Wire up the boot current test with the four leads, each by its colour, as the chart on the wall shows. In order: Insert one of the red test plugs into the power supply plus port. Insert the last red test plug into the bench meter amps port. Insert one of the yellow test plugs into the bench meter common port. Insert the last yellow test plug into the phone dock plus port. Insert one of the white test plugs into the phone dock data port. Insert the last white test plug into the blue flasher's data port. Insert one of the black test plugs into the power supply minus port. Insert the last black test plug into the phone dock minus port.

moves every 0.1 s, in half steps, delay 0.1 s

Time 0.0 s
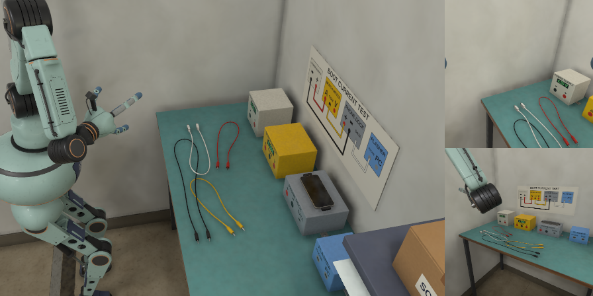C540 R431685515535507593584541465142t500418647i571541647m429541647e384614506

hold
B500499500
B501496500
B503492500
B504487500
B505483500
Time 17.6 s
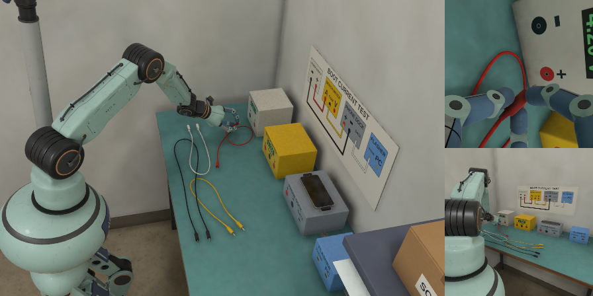C540 R523767603576558529563444447013t500486646i514508645m488507646e448662539

R505504502509512500500
R511508504518524500500
R512512505522528500500
R513512504522528500500
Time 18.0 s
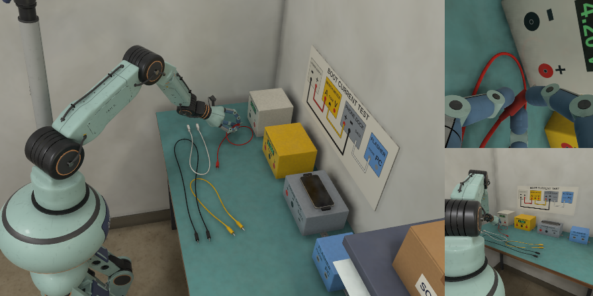C540 R525768604579556525557450435013t500486646i514508645m488507646e447665541

R513512504518522500500
R511510504511514499500
R507506501
R503502501
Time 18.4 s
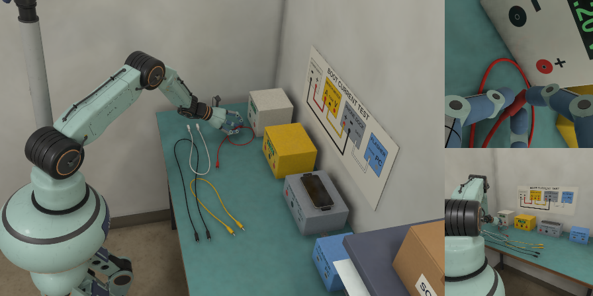C540 R527771604582553520546458422013t500486646i514508645m488507646e447671543

hold
hold
R510502502
R524504503t500504498i498499499m503496498
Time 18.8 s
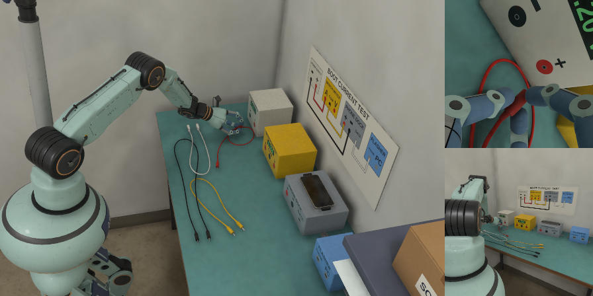C540 R528771605582553520546458422013t500486646i514508645m488507646e447671543

R534506505
R535506507
R530504505
R520502503
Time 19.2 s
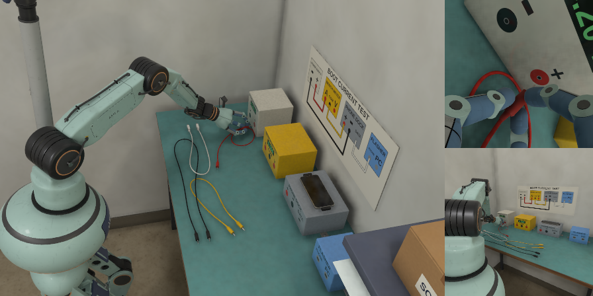C540 R535772606582553520546457422012t500487646i513508645m488507646e450676543

R515498503
R510498502
R504494500
R503488501t500505498i498499500m504495498
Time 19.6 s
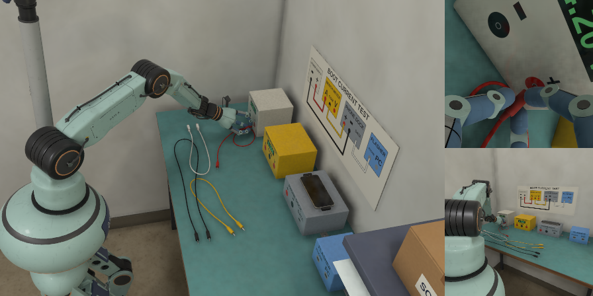C540 R538772606582553520546457422012t500487646i513507645m488507646e451678542

R503486501i497499499m505495497
R502488499t500504498i499500500m504497498
R502494499i501500500
hold
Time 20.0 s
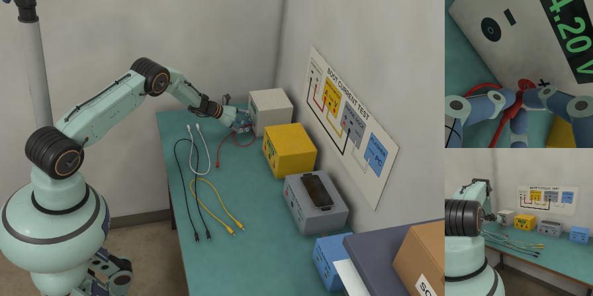C540 R538769606582553520546457422010t500487646i511507644m488508646e451676542

Rt500503499
hold
hold
hold
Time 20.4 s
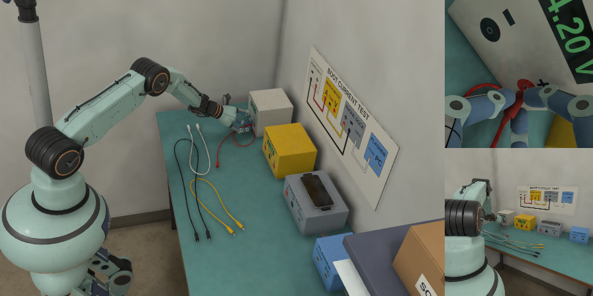C540 R538769606582553520546457422011t500487646i512507644m488508646e451676542

R501498502t500505498i497499499m506494497
hold
Rt500506497i496498498m507493496
R503500501t500507497i496497498m509492495
R505500502t500509496i495497497m511491494
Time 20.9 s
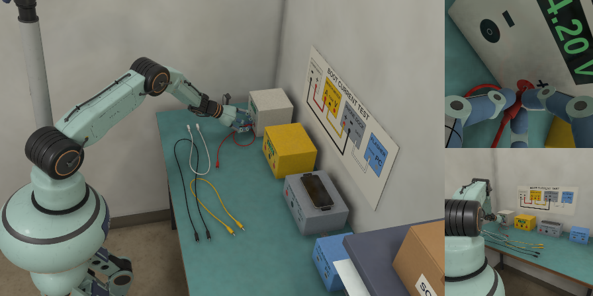C540 R538769607582553520546457422009t500488646i509506643m488507646e451676542

Rt500510495i495497497m512490493
R508500503t499511494i494497496m514489491
R513500503t499512494i494497497m515488490
R513500503
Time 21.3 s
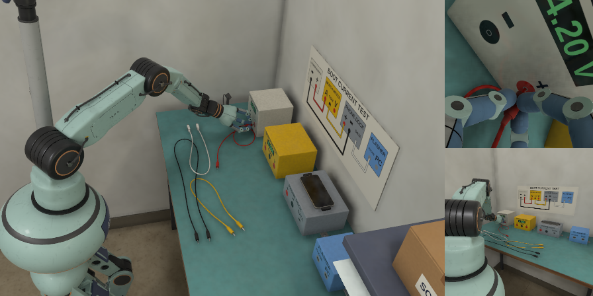C540 R538769607582553520546457422005t500489645i506503641m488507646e451676542

R513500503i495497497
hold
hold
R504502500t500509495i497498498m512491493
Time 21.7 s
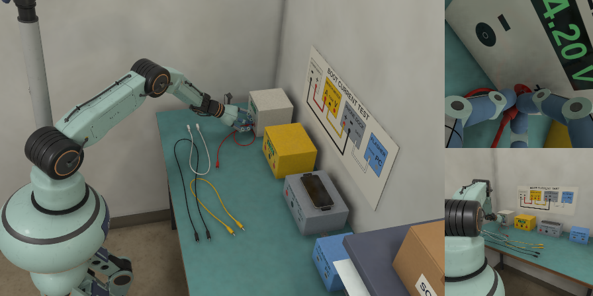C540 R539769607582553520546457422004t500488645i505503641m488507646e451677542

R502502499t500503498i499499499m504497498
Rt500499500i501501500m499500500
R501500502t500497500i503502500m497501500
R500498500t500496500i504502501m497502500
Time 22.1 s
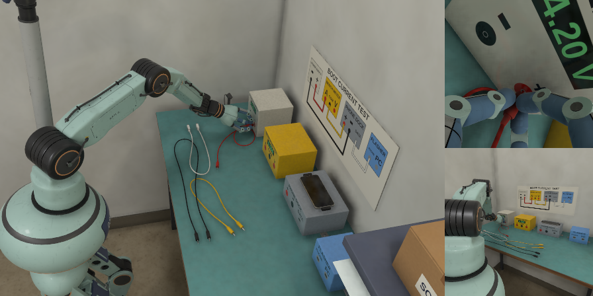C540 R539769607582553520546457422006t500487646i505503641m488508646e451677542

Ri502501501
R499502498502500495500t500498500m498501500
R497504499504500489500t500498501i504502503
R496506500504500482500t500498501i506504504
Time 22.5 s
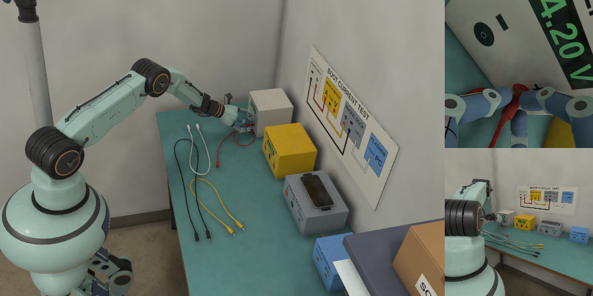C540 R539769607583552520546457422013t500483646i508505642m485509646e451677542

R495508498505500475500t500498501i507504504
R494510496506500472500t500498500m499500500
R495508498506500472500i503502501
R496506500506500477500t500499500
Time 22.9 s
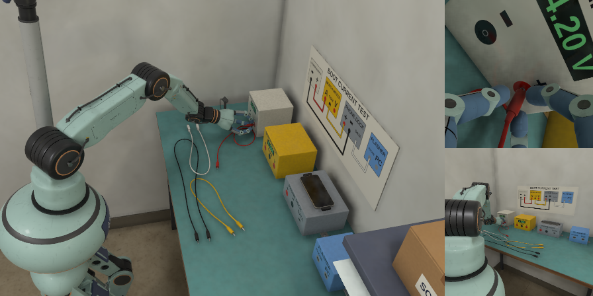C540 R538770606590536522538453420020t500481646i515509646m484510646e450682544

R496504500503500485500
R497502499503500492500i501500500
R498502501501500497500
R500500500
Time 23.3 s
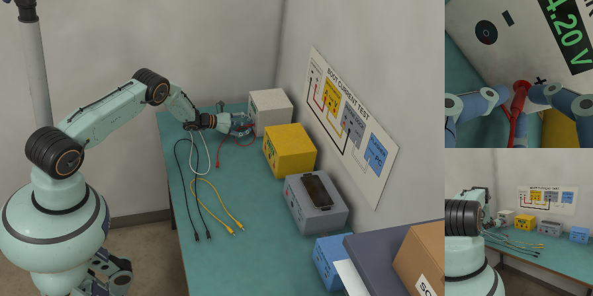C540 R538770607594524523533452419023t500480646i516510646m483510646e450688545

hold
Rt500505500i496498500m504498500
hold
Rt500505500m504498500
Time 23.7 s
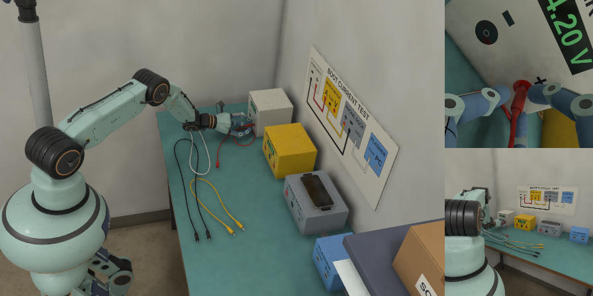C540 R538770607594524523532452419019t500483647i515509646m485509646e450688545

Rt500505500i496498500m504498500
Rt500505500i496498500m504498500
Rt500505500i496498500m504497500
Rt500499500i496498500m500499500
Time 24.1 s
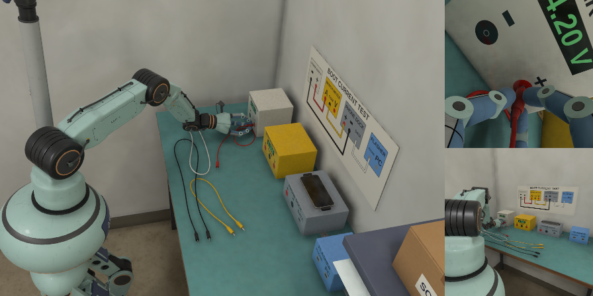C540 R538770607594524523532452419009t500488647i511506647m489507647e450688545

R502500499t500505497i494496496m507496496
Rt500515491i483490488m518489487
Rt500522487i476486481m526485480
Rt500517491i481489487m521488486
hold
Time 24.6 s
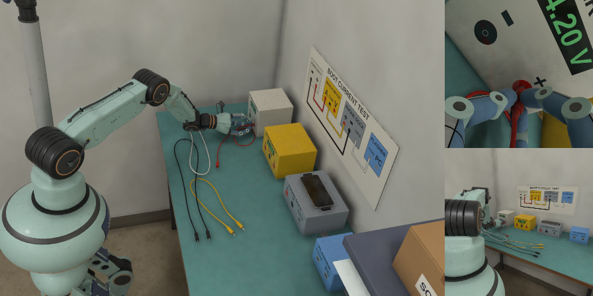C540 R538770606594524523532452419006t500489646i509505645m490506646e450688545

hold
Rm520488486
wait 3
R502500499
R505500502
R511500504
R518500504t500519489i479488485m522486484
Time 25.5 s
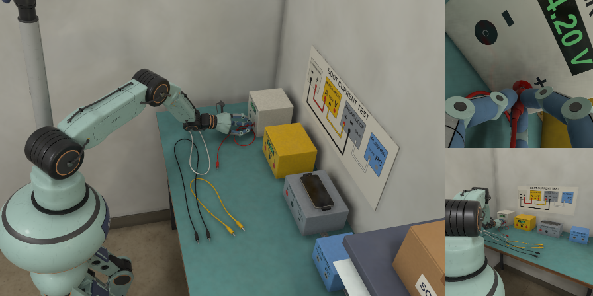C540 R538770607594524523532452419006t500489646i509505645m490506646e450688545

R522500504t500521487i476486482m525485481
R525500505t500523485i475485480m527484478
R527500504i474485479m528484478
R524502503
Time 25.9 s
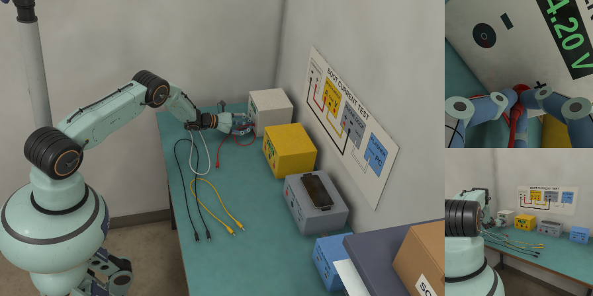C540 R540770607594524523532452419005t500490646i508505645m490505645e450689545

hold
R520500503
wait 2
R514500502
R509500500
R502500499
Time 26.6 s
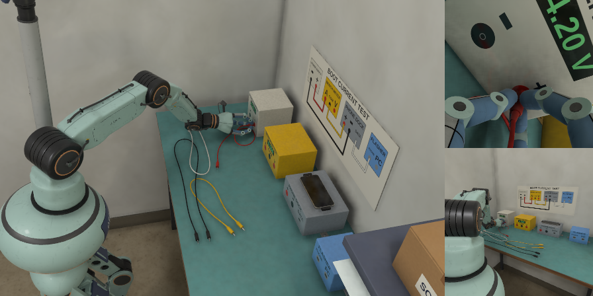C540 R540770607594524523533452419005t500490646i508505644m490505645e451689545

R498500496
R498500496
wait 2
R499500498t500512494i486492491m515491491
R502500499t500499500i499500500m501500500
